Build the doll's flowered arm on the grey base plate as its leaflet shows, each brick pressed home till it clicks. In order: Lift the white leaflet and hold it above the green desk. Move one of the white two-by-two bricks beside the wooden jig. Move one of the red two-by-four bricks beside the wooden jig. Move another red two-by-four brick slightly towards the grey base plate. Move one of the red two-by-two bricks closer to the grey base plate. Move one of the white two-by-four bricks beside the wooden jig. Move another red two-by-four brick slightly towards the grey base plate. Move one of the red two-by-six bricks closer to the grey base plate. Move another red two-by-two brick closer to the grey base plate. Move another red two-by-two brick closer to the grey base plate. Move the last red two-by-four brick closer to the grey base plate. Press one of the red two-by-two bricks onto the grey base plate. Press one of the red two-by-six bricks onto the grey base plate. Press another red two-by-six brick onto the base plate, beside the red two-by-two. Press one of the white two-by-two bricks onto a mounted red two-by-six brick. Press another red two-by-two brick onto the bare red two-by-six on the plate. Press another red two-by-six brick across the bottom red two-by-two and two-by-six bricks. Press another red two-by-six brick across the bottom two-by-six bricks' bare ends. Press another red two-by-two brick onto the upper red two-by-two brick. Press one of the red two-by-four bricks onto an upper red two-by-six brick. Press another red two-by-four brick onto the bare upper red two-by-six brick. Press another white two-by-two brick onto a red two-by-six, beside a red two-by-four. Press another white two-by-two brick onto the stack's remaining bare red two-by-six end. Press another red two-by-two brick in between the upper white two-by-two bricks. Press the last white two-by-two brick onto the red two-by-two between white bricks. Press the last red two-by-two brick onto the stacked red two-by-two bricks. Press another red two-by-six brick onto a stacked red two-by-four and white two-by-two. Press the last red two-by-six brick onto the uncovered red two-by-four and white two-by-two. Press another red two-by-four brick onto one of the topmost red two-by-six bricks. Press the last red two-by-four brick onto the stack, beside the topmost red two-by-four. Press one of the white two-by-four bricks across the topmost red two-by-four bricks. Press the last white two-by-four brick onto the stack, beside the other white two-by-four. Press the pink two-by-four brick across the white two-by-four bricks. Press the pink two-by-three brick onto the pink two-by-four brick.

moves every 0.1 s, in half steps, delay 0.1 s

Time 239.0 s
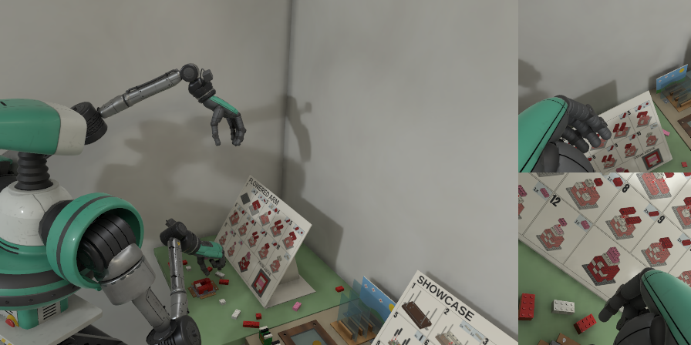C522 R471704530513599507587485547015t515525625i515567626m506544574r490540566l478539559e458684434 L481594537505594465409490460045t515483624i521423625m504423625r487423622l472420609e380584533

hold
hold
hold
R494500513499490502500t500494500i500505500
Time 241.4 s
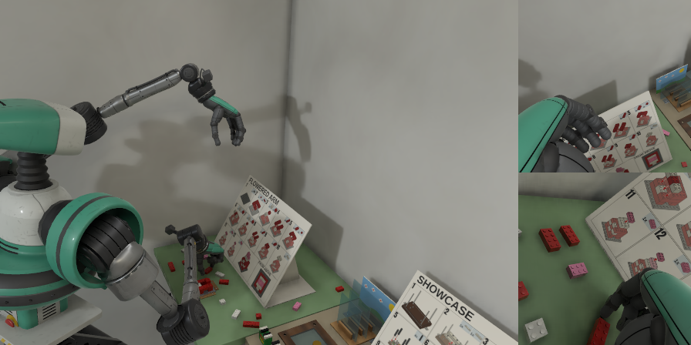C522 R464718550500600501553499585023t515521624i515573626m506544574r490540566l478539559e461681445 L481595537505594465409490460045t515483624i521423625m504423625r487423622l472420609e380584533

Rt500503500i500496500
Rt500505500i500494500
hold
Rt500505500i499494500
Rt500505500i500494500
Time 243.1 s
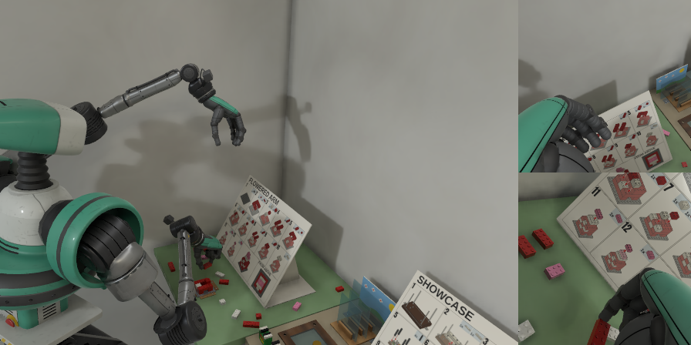C522 R464707541500600502574499567016t515524624i515566625m507544565r490541558l479541553e458683443 L481594537505593465409490460045t515483624i521423625m504423625r487423622l472420609e380584533

R497504440497538501500m500501498r499501498l500501498
R497508458497528501500
R498508480
R499504495498504499500m500500499r500502499
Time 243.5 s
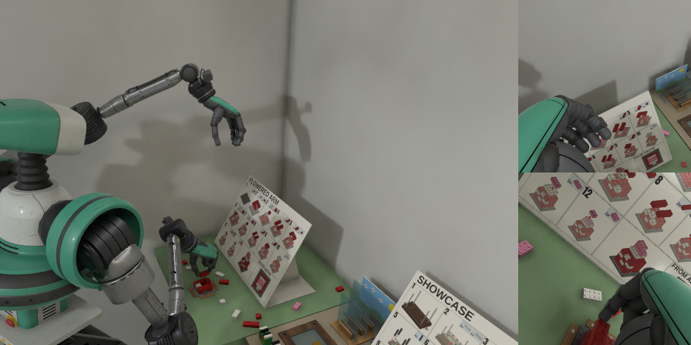C522 R463708532501600501586499550016t515524624i516566625m507545564r490542556l478542551e455685439 L481595537505593465409490460045t515483624i521423625m504423625r487423622l472420609e380584533

hold
hold
R499504497500502500500
R498510496499504502500
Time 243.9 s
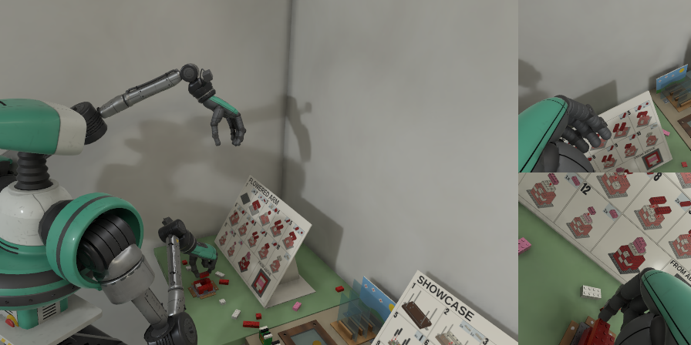C522 R463709532501600501587499550016t515524624i516566625m507545563r490543555l478542551e455685438 L481595537505594465409490460045t515483624i521423625m504423625r487423622l472420609e380584533

R499512497
R501510498500502500500
R502508497e507498492
R501506494
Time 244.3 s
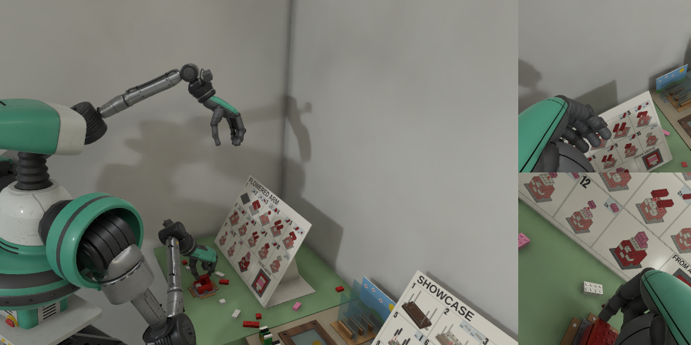C522 R463711531501600500588499548016t515524624i516566625m507545563r490543555l478542551e455685437 L481595537505593465409490460045t515483624i521423625m504423625r487423622l472420609e380584533

R502504497
R501504498
R497502498
R496502495
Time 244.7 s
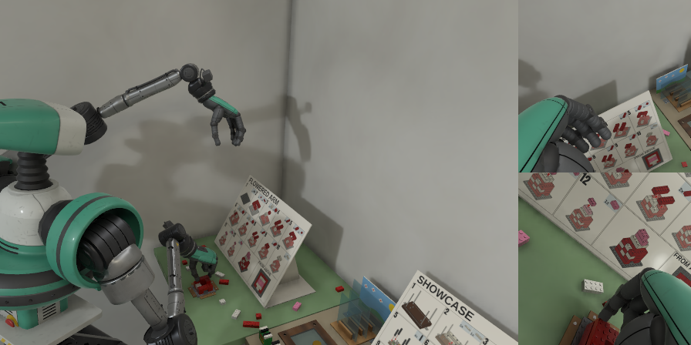C522 R463712531501600500588499548016t515524624i516566625m507545563r490543555l478542551e455685437 L481594538505593465409490460045t515483624i521423625m504423625r487423622l472420609e380584533

R494502494
R494500494
hold
R495502497t500509498
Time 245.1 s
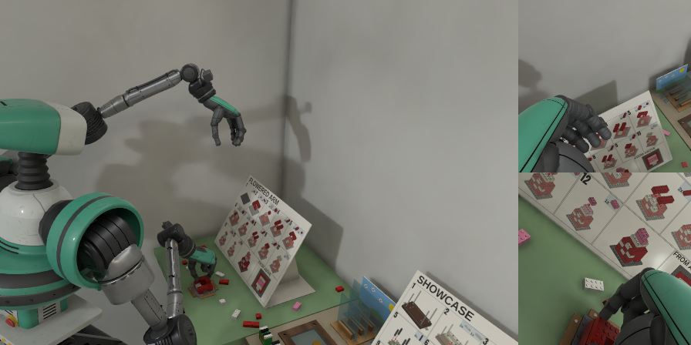C522 R463712531501600501588499548016t515526624i516568625m507545563r490543555l478542551e455685436 L481595538505593465409490460045t515483624i521423625m504423625r487423622l472420609e380584533

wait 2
R500502500t500507499i501490498
R503502502t500502500i500497500
R503500502t500499500i500501500
R503498499i500502500
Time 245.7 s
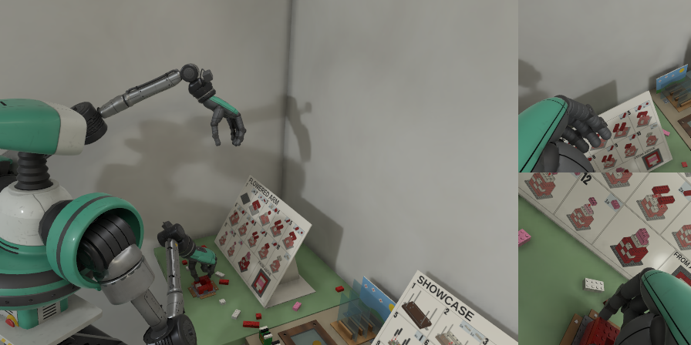C522 R463712531501600500588499548017t515524624i515568626m507545563r490543555l478542551e455685437 L481595537505593465409490460045t515483624i521423625m504423625r487423622l472420609e380584533

R501496498t500499500i500503500
R500490500t500498500i500503500
R500480500t500495500i500505500m500500502r500499501l500499501
R502470501t500496500m500499506r500499502
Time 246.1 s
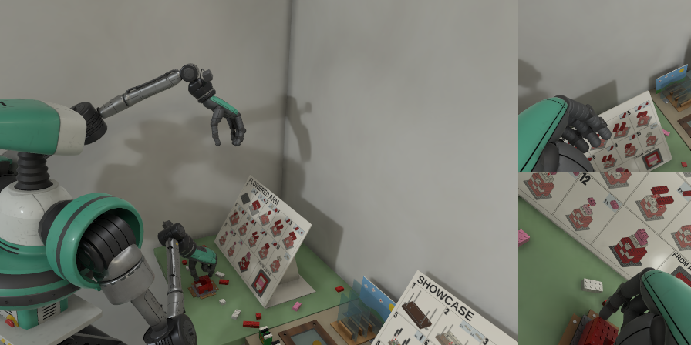C522 R463710531501600500588499548020t515523624i515571626m507545563r490543555l478542551e455685437 L481595537505593465409490460045t515483624i521423625m504423625r487423622l472420609e380584533

R514470508503500495500r500498506l501498505
R527476514506500490500m500500506r500499504l501499504
R526484511506500487500m499500506r500498506
R518490509506500490500r500499505l501499503
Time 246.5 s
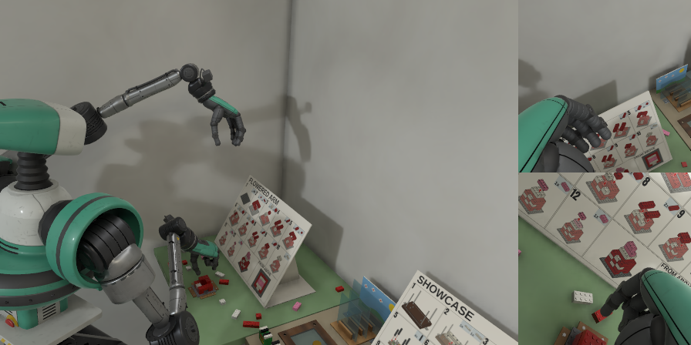C522 R467705533505600503588494548025t515519624i515575626m507544570r490541561l479540555e457684439 L481595537505593465409490460045t515483624i521423625m504423625r487423622l472420609e380584533

hold
R502498501501500498500m500500501l500499502
Rr500500501l500500502
R500500500
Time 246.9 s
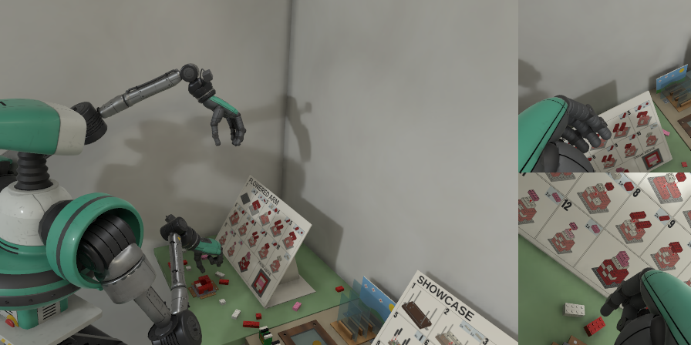C522 R469704534509599505587490548025t515519624i516575626m506544574r490540566l479539559e457684439 L481595537505593465409490460045t515483624i521423625m504423625r487423622l472420609e380584533

R500502500
R499512502
R497524505
R498528503501500498500
R500526500
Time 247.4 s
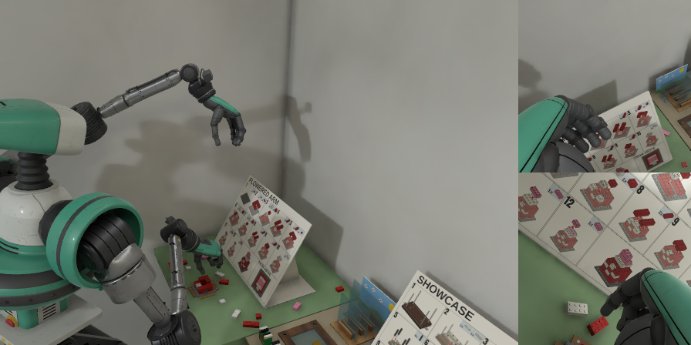C522 R468707534509599505587490548025t515519624i516575626m506544574r490540566l479539559e457684438 L481595537505594465409490460045t515483624i521423625m504423625r487423622l472420609e380584533

R501526498
R504534498
Rt500499501
R505530499
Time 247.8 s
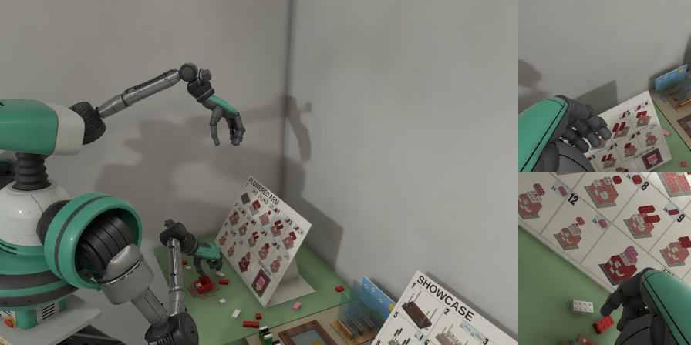C522 R468709534509599506587489548024t515520623i516575626m506544574r490540566l479539559e456684438 L480594537506594465409491460045t515483624i521423625m504423625r487423622l472420609e380584533

R503510499t499497502
R504492498e508496502
R511490497
R518498494
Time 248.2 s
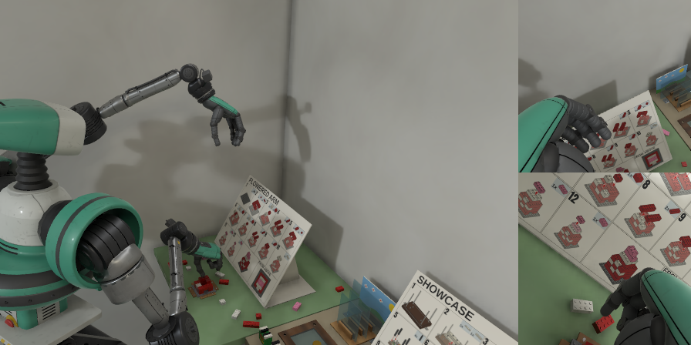C522 R469708534509600505587490548026t515519625i516575626m506544574r490540566l479539559e457684438 L481595538505593465409490460045t515483624i521423625m504423625r487423622l472420609e381584533

R515518495
R509534496t500501499
R504534498
R504530498
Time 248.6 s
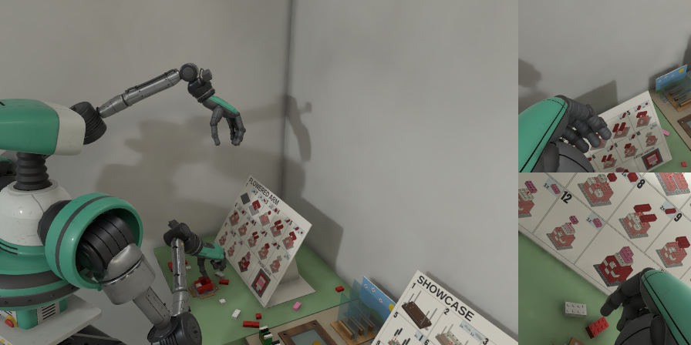C522 R471709534509599506587489548028t514517624i516575626m506544574r490540566l479539559e458684437 L480594537506594465409491460045t515483624i521423625m504423625r487423622l472420609e380584533

R502508501t501502500
R499490502t501502501
R491488504
R483494501t501502500
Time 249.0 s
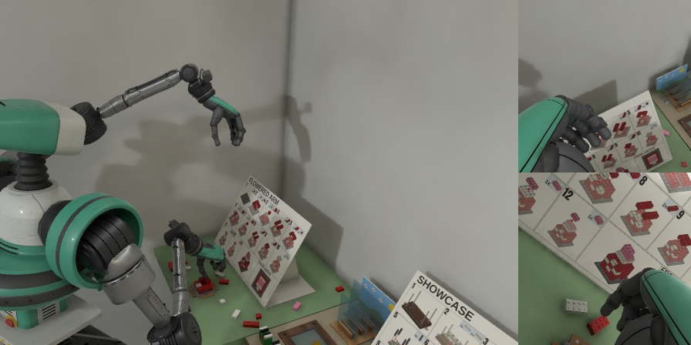C522 R471708534509599505587490548026t515519624i516575626m506544574r490540566l479539559e458684438 L481595538505593465409490460045t515483624i521423625m504423625r487423622l472420609e381584533

R487516499t500500499
R497534498t500499500
R503530499
R504524498
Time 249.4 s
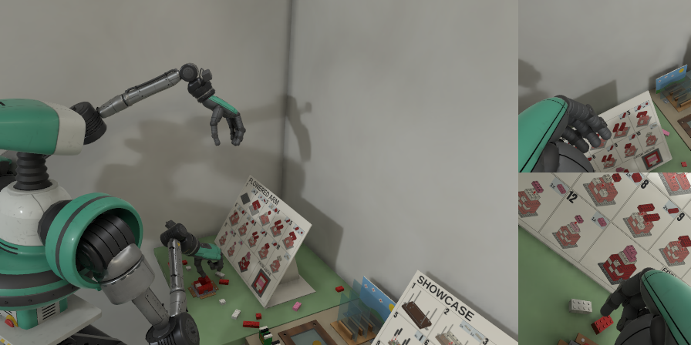C522 R469709534510599506587489548023t515522623i516575626m506544574r490540566l479539559e456684437 L480594537506594465409491460045t515483624i521423625m504423625r487423622l472420609e380584533

R502506501t500495502
R500486500e508496507
R500472500t499494502
R499468497t499495501
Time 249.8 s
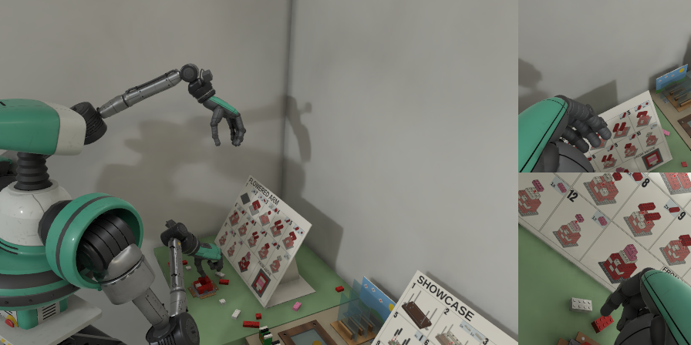C522 R469708534509599505587490548025t515519625i516575626m506544574r490540566l479539559e458684438 L481595538505593465409490460045t515483624i521423625m504423625r487423622l472420609e380584533

R499478497500500500500t500500499
Rt500502499
hold
hold
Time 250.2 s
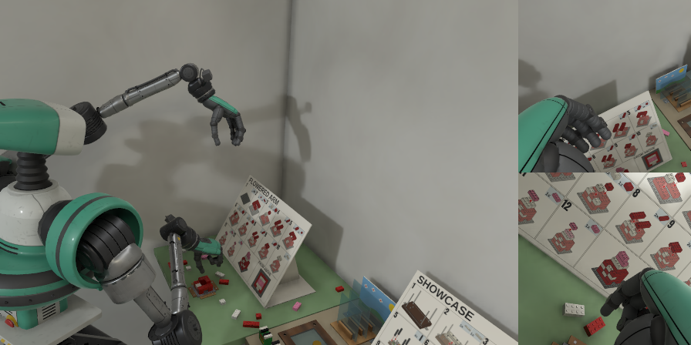C522 R469704534509599505587490548026t515518624i516575626m506544574r490540566l479539559e458684439 L481594537505594465409490460045t515483624i521423625m504423625r487423622l472420609e380584533

R500500500
R501500498500504500500t500502500i500498500
R514506499498522503500t500507499i500493499
R528514503498542508500t500502500i500498500
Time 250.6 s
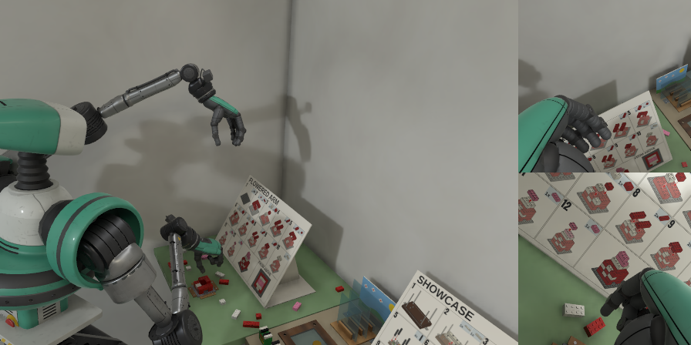C522 R469704534509599505588490547026t515519624i516575626m506544574r490540566l479539559e458684439 L481595537505594465409490460045t515483624i521423625m504423625r487423622l472420609e380584533

R536520506499554509500
R537524504498558508500
R534524502497554510500i499501500
R527522502498546508500
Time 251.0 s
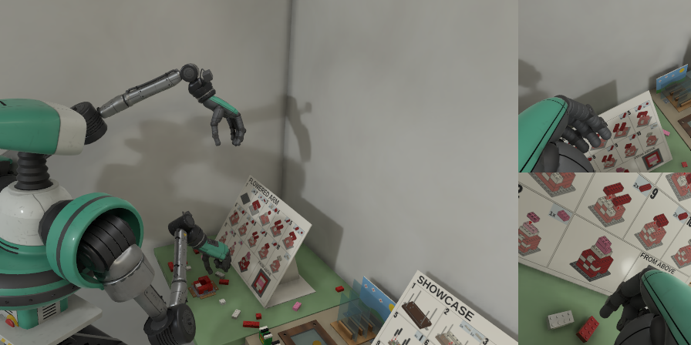C522 R477709534504600501600496508022t515521624i516572626m506544574r490540566l479539559e451685451 L481595538505594465409490460045t515483624i521423625m504423625r487423622l472420609e380584533

R513514501498528503500
hold
R501500498500502500500
hold
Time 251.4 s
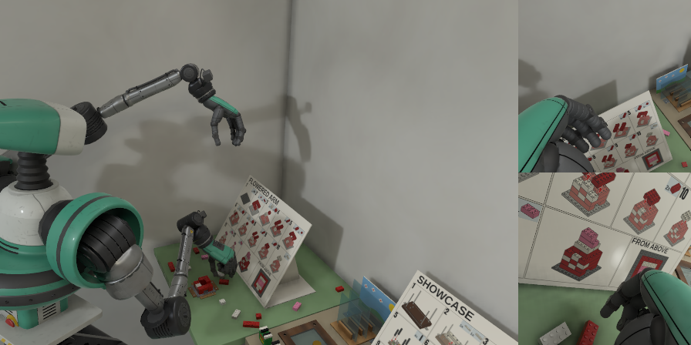C522 R479711534501600500600499491023t515521624i515573626m506544574r490540566l479539559e449685454 L481595537505594465409490460045t515483624i521423625m504423625r487423622l472420609e380584533

R500502500
R503512502e507498497
R505522503
R503526502
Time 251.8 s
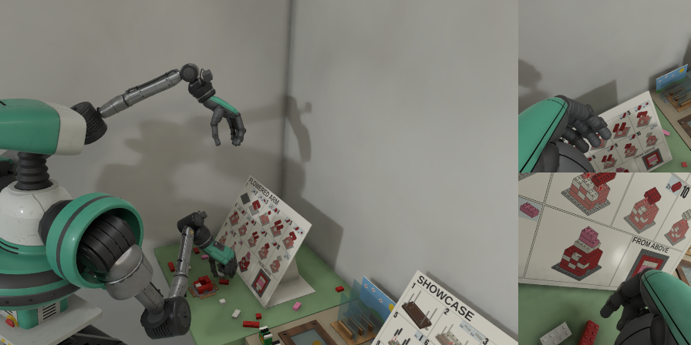C522 R480713534501600500600499490023t515521624i515573626m506544574r490540566l479539559e450684454 L481594537505594465409490460045t515483624i521423625m504423625r487423622l472420609e380584533

R500526500
R500516500
R500508500
R500504500
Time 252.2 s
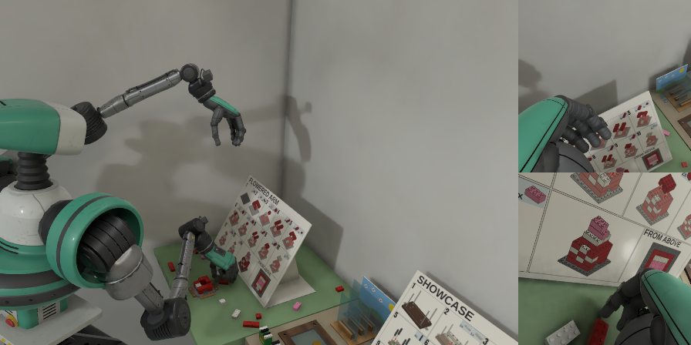C522 R480717535501600500600499491023t515521624i515573626m506544574r490540566l479539559e449685453 L481595537505593465409490460045t515483624i521423625m504423625r487423622l472420609e380584533

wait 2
Rt500503500i500497500
Rt500505500i500495500
Rt500505500
Rt500505500i500494500
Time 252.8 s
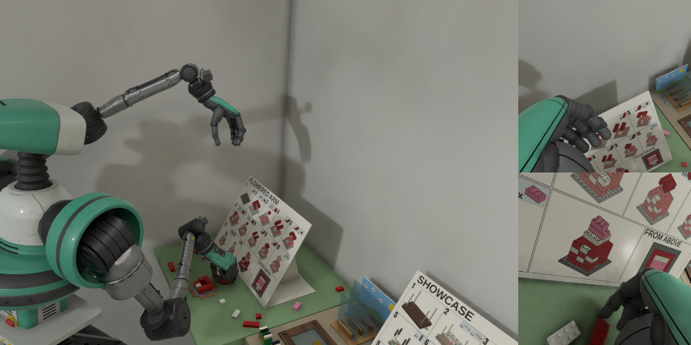C522 R480717535501600500600499491019t515524624i515572626m506544574r490540566l479539559e449685453 L481595537505594465409490460045t515483624i521423625m504423625r487423622l472420609e380584533

Rt500504500i500493500
Rt500501500i501497500
Rt500504499i501493498
Rt501509498i502489497m500500497r500500497l500501498
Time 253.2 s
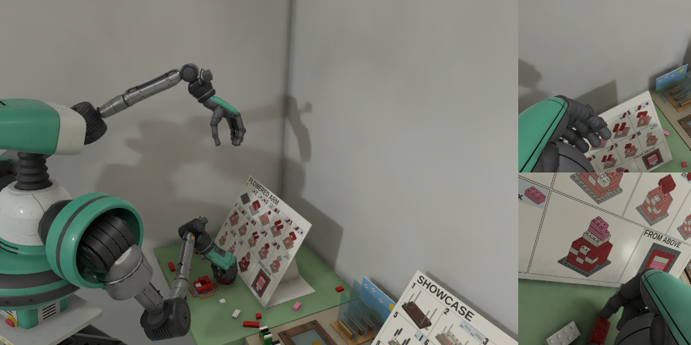C522 R480717535501600500600499491016t515526625i515570626m506544574r490540566l479539559e449685453 L481595537505594465409490460045t515483624i521423625m504423625r487423622l472420609e380584533

Rt501511497i502487497l501500497
Rt501512497m500500497r500500497l501500497
R500500500500498500500i501488497m500500497r500500497l501501498
R500484500500494500500m500500497r500500497l500500498
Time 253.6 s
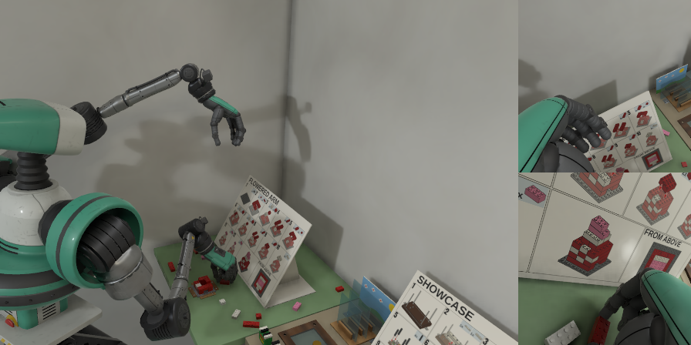C522 R480717535501600500600499491014t515527624i515569625m506544570r490540562l479539556e449685453 L481595537505594465409490460045t515483624i521423625m504423625r487423622l472420609e380584533

R498464496500486500500m500500497r500500497l500500498
R483450485500466500500
R466450470500450500500m500500497r500501497l500501498
R453468458500442500500e527502420
